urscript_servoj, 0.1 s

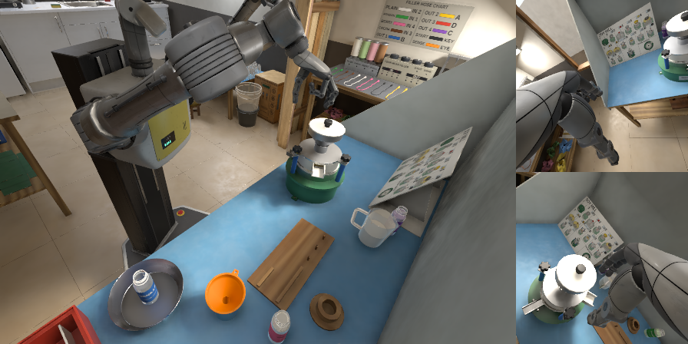R joints 120 36 -77 108 84 -85 95, 562 110 1160, 2 1 -100, 100 8 2, 78, tips 11 4 134, 26 98 136, 7 98 135, -11 44 71. L joints -28 93 76 115 103 -98 25, 385 554 1196, 0 0 -100, -100 0 0, 104, tips 9 10 133, 25 -112 135, 7 -113 135, -11 -113 131. Torso joints 611. Base. Camera 600 -624 1464, -19 74 -65, 95 30 7
servoj([2.0966, 0.6257, -1.3439, 1.8888, 1.4748, -1.4873, 1.6663]) # right
rq_move(62) # right
set_thumb([0.011, 0.004, 0.134]) # right
set_index([0.026, 0.098, 0.136]) # right
set_middle([0.007, 0.098, 0.135]) # right
set_ring([-0.011, 0.044, 0.071]) # right
servoj([-0.4846, 1.6286, 1.3339, 2.0116, 1.7899, -1.7115, 0.4325]) # left
rq_move(0) # left
set_thumb([0.009, 0.010, 0.133]) # left
set_index([0.025, -0.112, 0.135]) # left
set_middle([0.007, -0.113, 0.135]) # left
set_ring([-0.011, -0.113, 0.131]) # left
set_torso([0.611])
set_base([0.000, 0.000, 0.0000])

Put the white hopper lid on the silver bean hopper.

servoj([2.0983, 0.6495, -1.3339, 1.9331, 1.4934, -1.4987, 1.6842]) # right
rq_move(63) # right
set_ring([-0.011, 0.044, 0.070]) # right
servoj([-0.4850, 1.6289, 1.3328, 2.0105, 1.7888, -1.7105, 0.4313]) # left
